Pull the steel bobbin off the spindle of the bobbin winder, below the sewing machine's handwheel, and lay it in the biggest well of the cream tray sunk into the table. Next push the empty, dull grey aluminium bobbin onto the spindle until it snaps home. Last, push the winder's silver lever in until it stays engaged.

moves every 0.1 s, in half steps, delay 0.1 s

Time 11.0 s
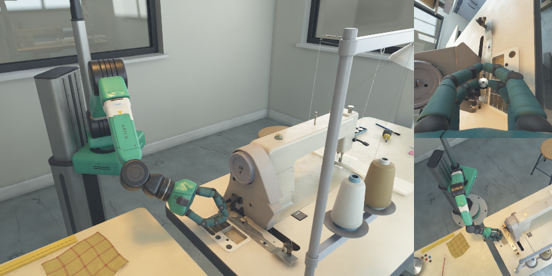C525 R509633425587548499459573445000t518494646i518507646m482516646r482484646e430554477

R519504491465458521500
R521502493465458521500
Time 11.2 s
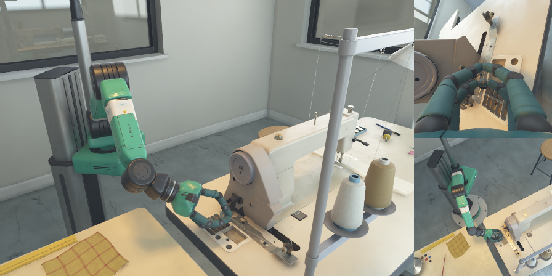C525 R511634424583555506464562430000t518494646i518507646m482516646r482484646e432556476

R521502493465458521500i500496498
R521500493465458521500
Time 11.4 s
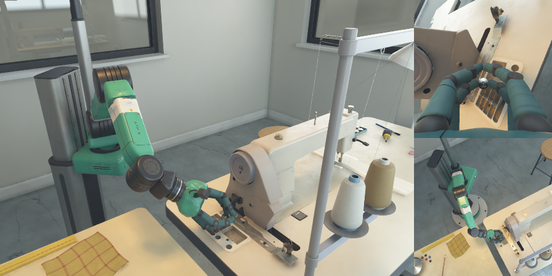C525 R513634423577562510471550418000t518494646i518507646m482516646r482484646e434559475

R521500495465460521500t500502498
R521500495465460523500
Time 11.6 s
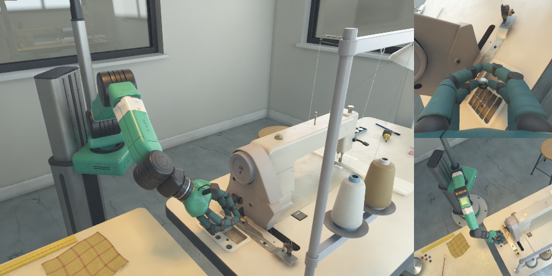C525 R515635422571570513480537409000t518494646i518507646m482516646r482484646e437561475

R523502495465458523500t500502499
R523504495465458523500
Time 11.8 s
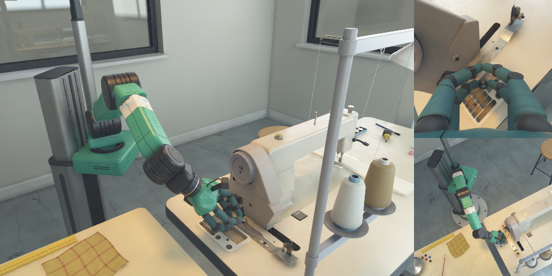C525 R517635422562577514492524403000t518494646i518506646m482516646r482484646e440564475

R522508499467460524500
R520512501468464524500
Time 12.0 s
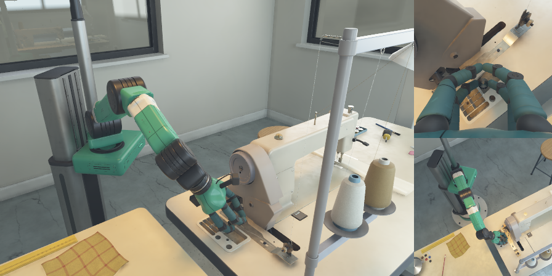C525 R519636422554584512505511401000t518494646i518506646m482516646r482484646e444567476

R518520500475470521500
R510530501484480512500
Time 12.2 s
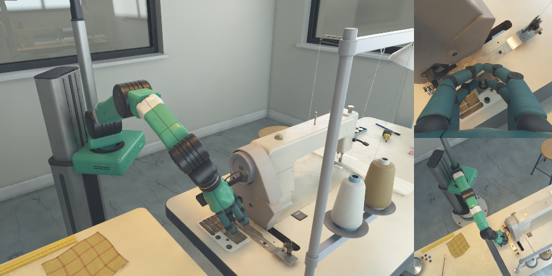C525 R520638422546588510515503401000t518494646i518506646m482516646r482484646e448570476

R504542501493490505500
R500536500498498502500
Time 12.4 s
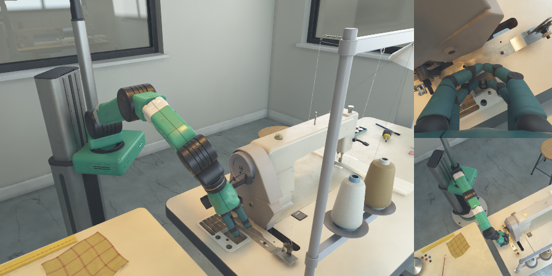C525 R521642422543590509520500402000t518494646i518506646m482516646r482484646e449572476

R502526500
R500512500
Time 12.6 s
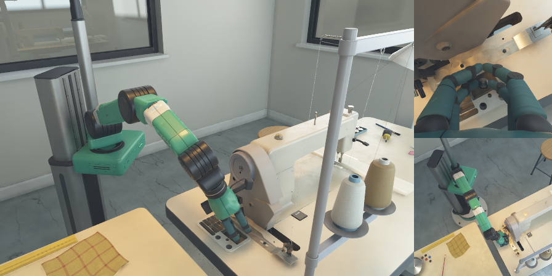C525 R521645422543590509520500402000t518494646i518506646m482516646r482484646e450573476

Rt500502499
Rt500498500i500501500m500497499r500503499
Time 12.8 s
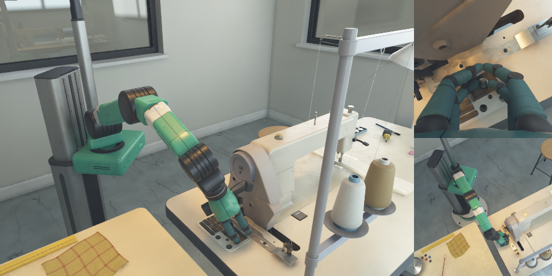C525 R521646422543590509520500402000t518493646i518507646m482516646r482484646e450573476

Rt500491501i500508501m500501500r500499500
Rt500487500i500513500m500503500r500497500
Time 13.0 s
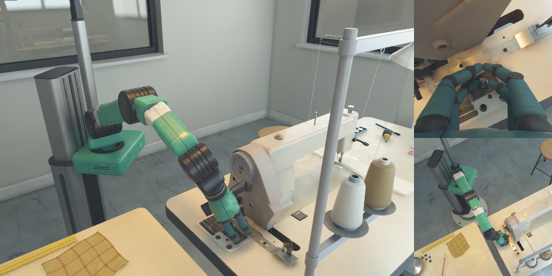C525 R521645422543590509520500402002t518490646i518508646m482516646r482484647e450573476

Ri500512500m500503500r500497500
Rt500495500i500507500m500503500
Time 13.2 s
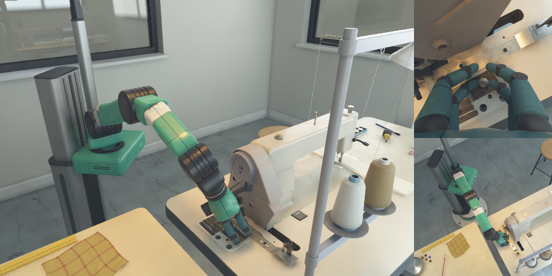C525 R521645422543590509520500402020t518481646i518517646m482518646r482482647e450573476

Rm500501500
hold
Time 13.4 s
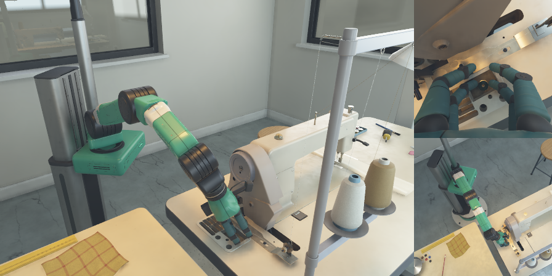C525 R521645422543590509519500402023t518481646i518520646m482519646r482481647e450573476

Rt500501500
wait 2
R500480500
R495458503500502498500t500499500m500501500r500499500
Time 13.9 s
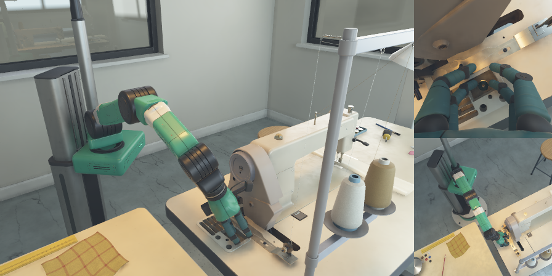C525 R521643422543590509519500402023t518481646i518520646m482519646r482481647e450573476

R478440511499508496500
R459440521499516492500i500501500r500499500
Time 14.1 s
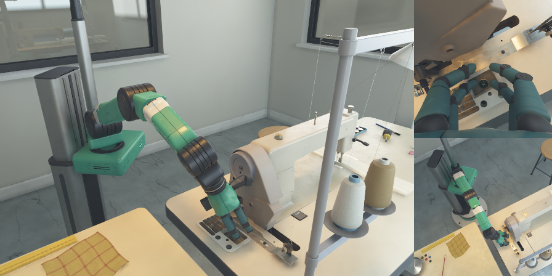C525 R519639422544589507517500402023t518480646i518520646m482520646r482480647e448567478

R440444538497524492500t500499500m500501500
R432454553497526492500t500499500i500501500m500501500r500499500
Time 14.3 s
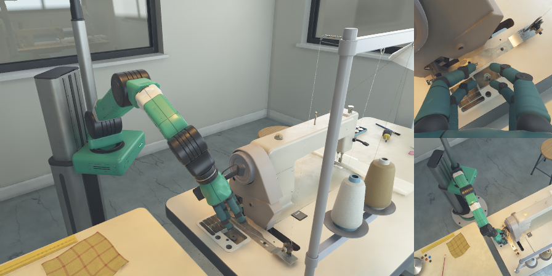C525 R514632426548588503509498400024t518480646i518520646m482520646r482480647e442556483

R430462569499526494500t500499500i500501500
R430472581499528494500
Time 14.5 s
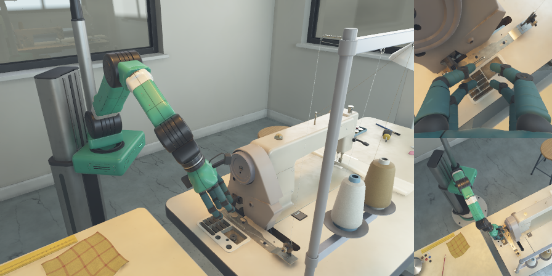C525 R507628432551586497500497400026t518479646i518521646m482521646r482479647e436544491

R438480599497530494500t500499500i500501500m500501500r500499500
R451486610497530495500
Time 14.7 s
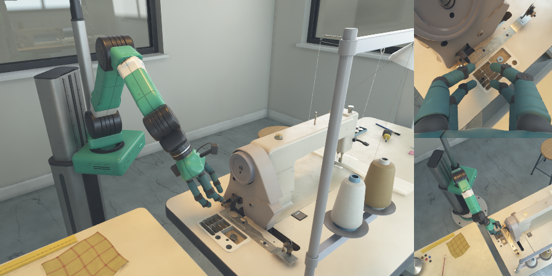C525 R500626442553585490488496401026t518479646i518521646m482521646r482479647e430535501

R472492617495530495500t500498500i500501500m500502500r500498500
R496498621493530495500t500499500i500501500
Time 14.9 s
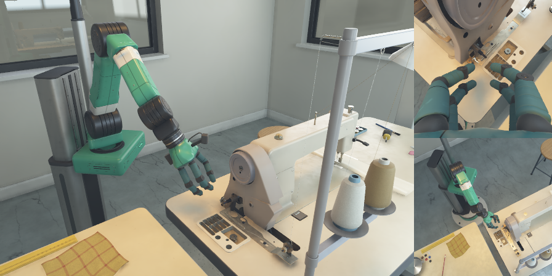C525 R497624453553583483478494403028t518478647i518522646m482522647r482478647e425528512

R522500620491528493500t500499500i500502500
R547504613487526492500t500499500m500501500r500499500
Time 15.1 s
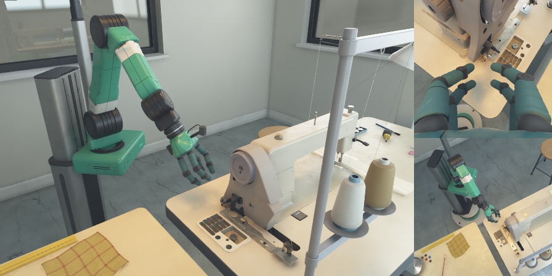C525 R499624466553581474467492406029t518477647i518522646m482523647r482477647e424524521

R565506600485524490500m500501500r500499500
R579508587484522486500t500499500i500501500
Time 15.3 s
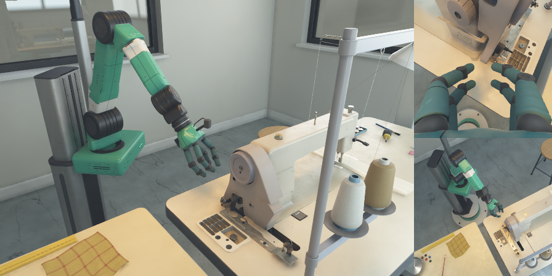C525 R505625476553578465459488410031t518477647i518523646m482523647r482477647e427523528

R585508576484520482500t500499500i500501500m500501500r500499500
R592506567487518480500
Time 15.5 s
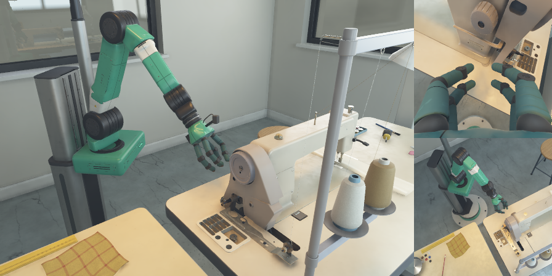C525 R514626484554572457451485414032t518476647i518524646m482524647r482476647e433525531

R596506564487520478500t500499500i500501500m500501500r500499500
R599508562487522478500t500499500m500501500r500499500
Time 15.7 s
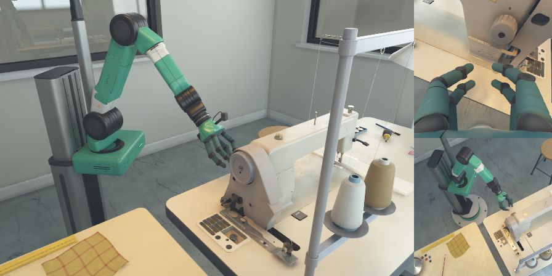C525 R524626490556566450444485418033t518476647i518524647m482524647r482476647e440528535

R599510560487522480500t500499500i500501500m500502500r500498500
R597508558489522480500t500499500i500501500m500501500r500499500
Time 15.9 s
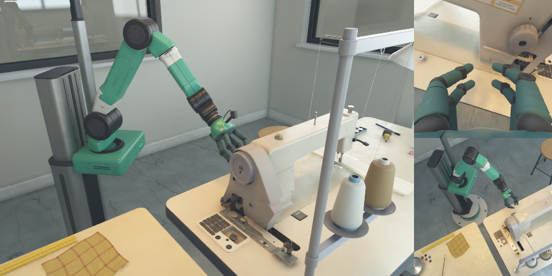C525 R534627496556559442437486424034t518475647i518525647m482525647r482475647e449532539

R599510560489524480500t500499500i500501500m500501500r500499500
R599510560489526480500t500499500i500501500m500501500
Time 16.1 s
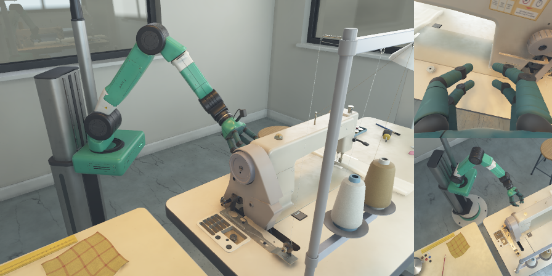C525 R544627501555553435429488430035t518475647i518525647m482525647r482475647e458538544

R601512560489528480500t500499500i500502500r500499500
R599512558489530478500t500499500m500501500r500499500
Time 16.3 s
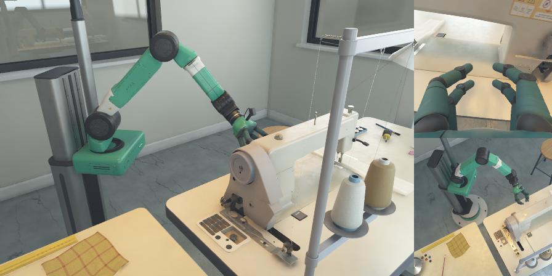C525 R554628507551547428422490438036t518474647i518526647m482526647r482474647e467547550

R593514555489532478500t500499500m500501500r500498500
R583518546489532480500t500499500m500501500
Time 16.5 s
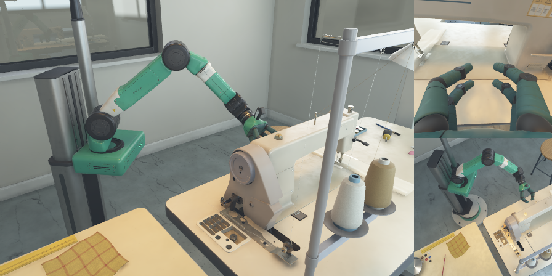C525 R564630513545540421415494448038t518473647i518527647m482526647r482473647e476558556

R562518533490528485500t500499500i500501500m500501500
R541516522494522487500m500501500
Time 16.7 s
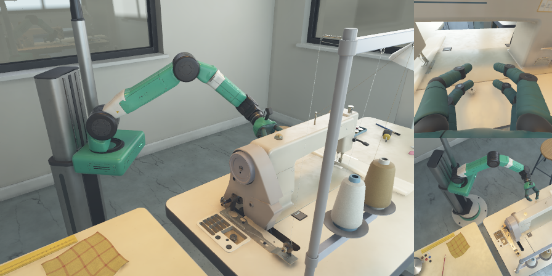C525 R571632517538535415409497458039t518473647i518527647m482527647r482472647e483569560

R521510511497514492500
R509504505
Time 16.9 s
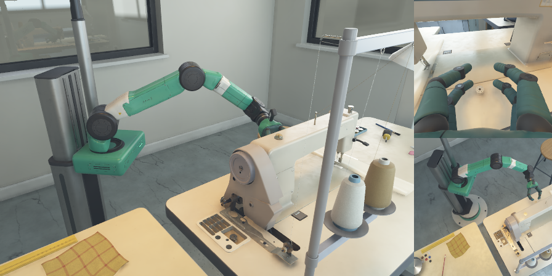C525 R573633518534533412407500464039t518473647i518528647m482527647r482472647e486576562

hold
hold
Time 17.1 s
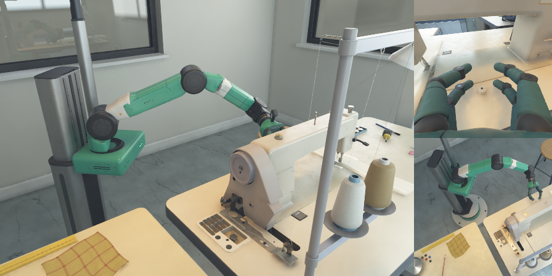C525 R573633518534533412407500464040t518472647i518528647m482528647r482472647e486577562

hold
hold
hold
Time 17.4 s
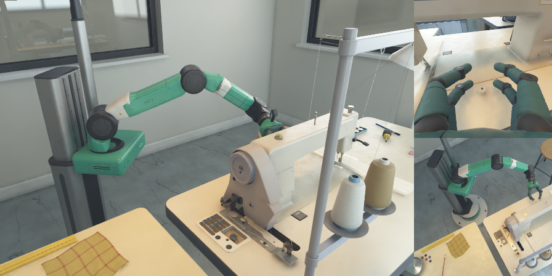C525 R573633518534533412407500464040t518472647i518528647m482528647r482472647e486577562

hold
R505520493t500502499i500497499m500497499r500504499
R508538489t500504499i500494498m500494498r500507498
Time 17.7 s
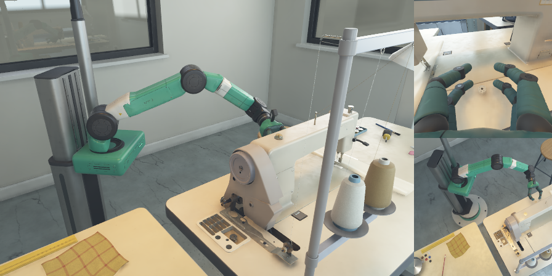C525 R573634518534533412407500464039t518473646i518527646m482527647r482473647e486577562

R510544489498498500500t500504500i500495500m500495500r500505500
R507532495t500503501
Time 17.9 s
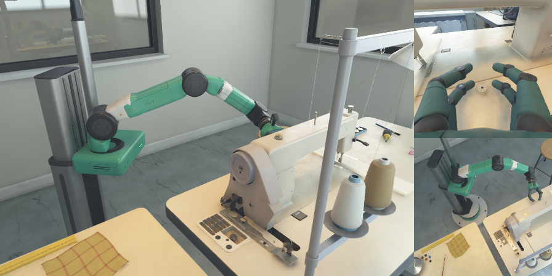C525 R575639516534532412407500464032t518476646i518523645m482523646r482478646e488581561

R502524498t500501500i500499500m500498500r500502500
R502520498t500504499i500495499m500494499r500506499
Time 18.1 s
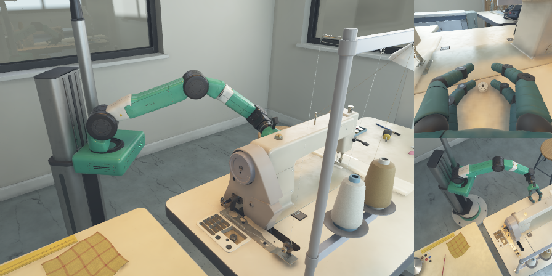C525 R575642516535532412407500463029t518477646i518522646m482522646r482479646e489583561

R500512500t500502500i500498500m500498500r500503500
Rt500503499i500496499m500496499r500504499
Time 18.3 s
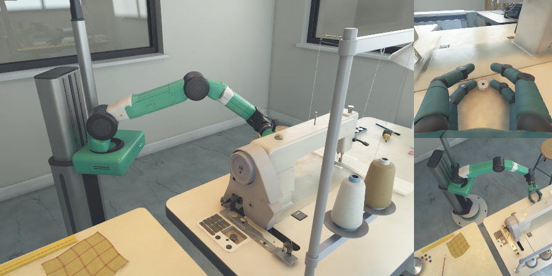C525 R575642516535532412407500463025t518479646i518520646m482520646r482481646e489583561

Rt500499501i500502501m500503501r500497501
Rt500503501i500497501m500497501r500504501
hold
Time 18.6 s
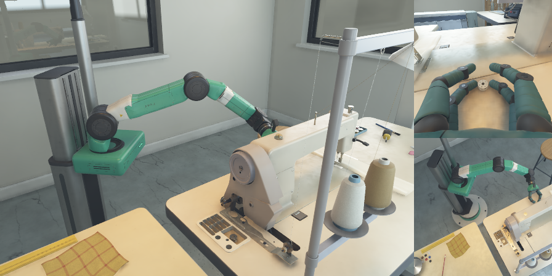C525 R575642516535532412407500463025t518479646i518520646m482520646r482481646e489583561

Rt500505500i500496500m500496500r500505500
Rt500506500i500495500m500494500r500507499
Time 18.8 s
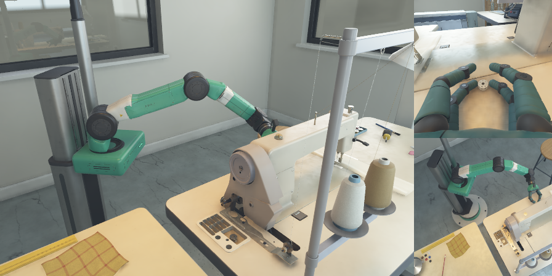C525 R575642516535532412407500463019t518483647i518517647m482518647r482483647e489583561

Rt500505500i500495500r500507499
Rt500505500i500495500m500499500r500502499
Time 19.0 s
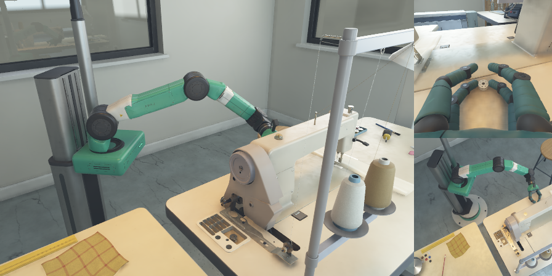C525 R575642516535532412407500463013t518486647i518515647m482517647r482484647e489583561

Rt500505500i500495500m500500499r500501499
Rt500505500i500495500
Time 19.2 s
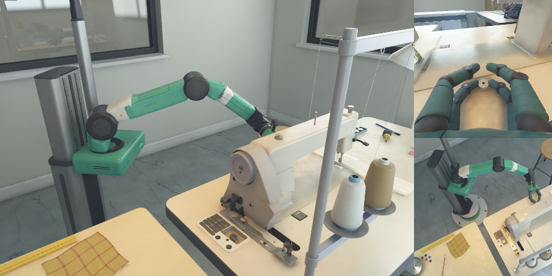C525 R575642516535532412407500463008t518489647i518512647m482517647r482484647e489583561

Rt500505500i500495500
Rt500505500i500495500
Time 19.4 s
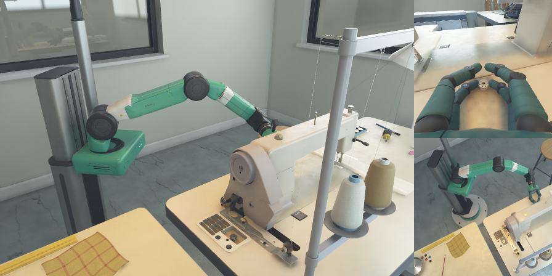C525 R575642516535532412407500463001t518492647i518509647m482518647r482484647e489583561

Rt500501499i500499499m500498499r500502499
Rt500503498i500495497m500493498r500507498
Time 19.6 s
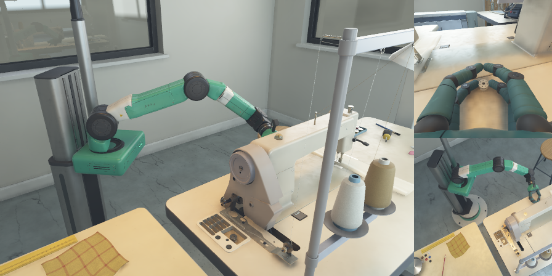C525 R575642516535532412407500463000t518494647i518508647m482518646r482484647e489583561

Rm500494498r500506498
Ri500495498m500494498r500507498
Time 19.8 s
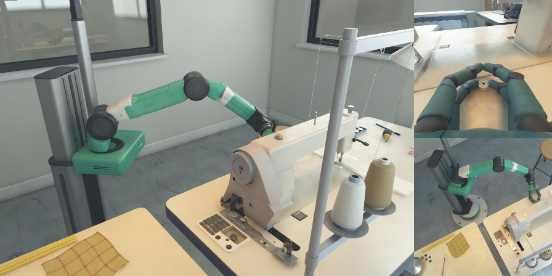C525 R575642516535532412407500463000t518494646i518507646m482517646r482485647e489583561

Ri500496499r500505499
hold
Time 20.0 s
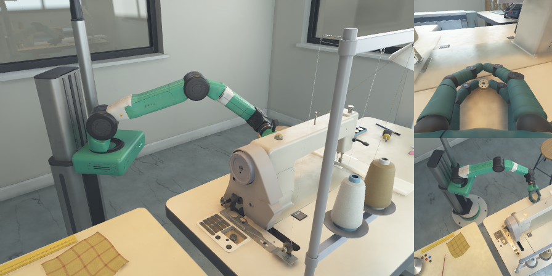C525 R575642516535532412407500463000t518494646i518507646m482517646r482485647e489583561

Rm500495499
Rr500505498
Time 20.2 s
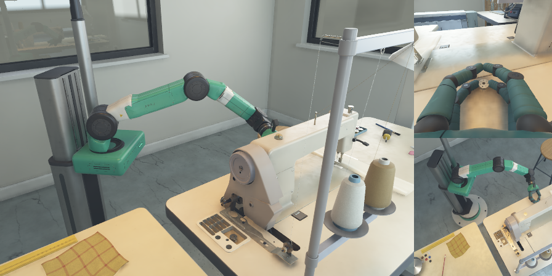C525 R575642516535532412407500463000t518494646i518507646m482516646r482485647e489583561

hold
hold
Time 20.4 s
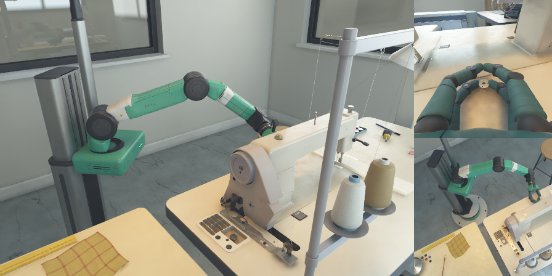C525 R575642516535532412407500463000t518494646i518507646m482516646r482486646e489583561

hold
hold
